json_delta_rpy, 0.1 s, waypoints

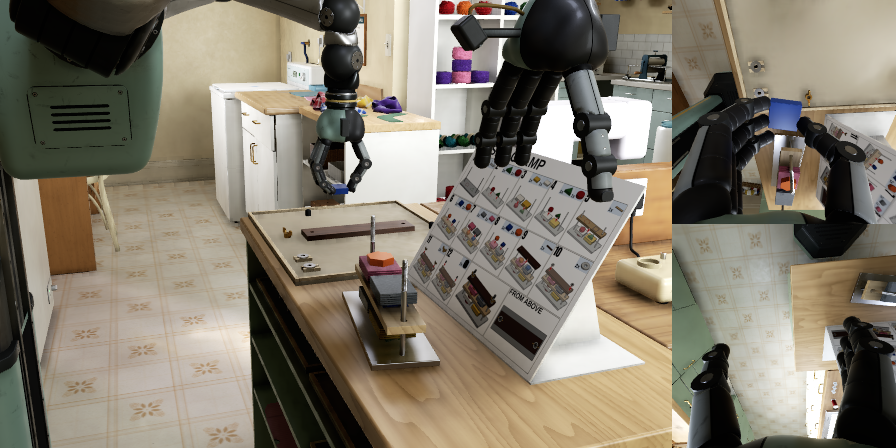R 455 -370 343, 0 0 -100, 0 100 0, 126, tips 0 -75 145, 23 74 147, 0 74 147, -23 74 147. L 473 302 175, -2 1 -100, 99 -14 -2, 31, tips 0 24 145, 23 -24 147, 0 -24 147, -23 -18 146. Base. Camera 96 -875 461, 29 91 -28, 95 -30 0

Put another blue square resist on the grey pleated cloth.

{"right": {"position": {"x": 0.1, "y": -0.3, "z": 0.0}, "rotation": {"roll": 0.1, "pitch": -0.1, "yaw": 0.0}, "thumb": {"thumb_x": 0.0, "thumb_y": 0.1, "thumb_z": 0.0}, "index": {"index_x": 0.0, "index_y": -0.1, "index_z": 0.0}, "middle": {"middle_x": 0.0, "middle_y": -0.1, "middle_z": 0.0}, "ring": {"ring_x": 0.0, "ring_y": -0.1, "ring_z": 0.0}}, "left": {"position": {"x": -1.9, "y": -60.1, "z": 8.3}, "rotation": {"roll": -0.2, "pitch": -0.3, "yaw": 1.4}, "grip": 0.13, "thumb": {"thumb_x": 0.0, "thumb_y": -8.7, "thumb_z": -2.3}, "index": {"index_x": 0.0, "index_y": 5.8, "index_z": -1.3}, "middle": {"middle_x": 0.0, "middle_y": 7.1, "middle_z": -1.3}, "ring": {"ring_x": 0.0, "ring_y": -0.7, "ring_z": -0.1}}, "base": {"forward": -0.1, "left": 0.5, "turn_left": 0.0}}
